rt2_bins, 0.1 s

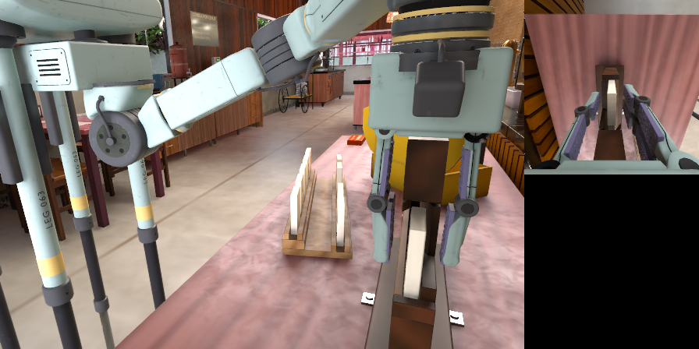R 762 -247 975, 0 0 -100, -100 3 0, 38. Base. Camera 745 -537 1116, -37 88 -30, 93 38 -4

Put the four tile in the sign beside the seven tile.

0 127 127 140 128 128 128 174 128 128 128
